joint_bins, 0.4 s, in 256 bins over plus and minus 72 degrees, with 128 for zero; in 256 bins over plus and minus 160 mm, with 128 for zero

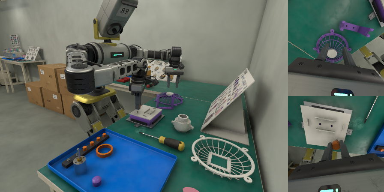R joints 78 39 -82 126 83 -95 65, 326 -108 83, 0 1 -100, 37 -93 -1, 24. L joints 82 52 -76 116 -91 99 6, 394 199 132, 0 0 -100, -84 -54 0, 44. Torso joints 322. Base. Camera 690 -695 375, -47 82 -33, 86 50 3

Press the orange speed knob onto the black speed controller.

127 129 127 128 126 129 127 0 128 128 128 128 128 128 128 102 128 128 128 128
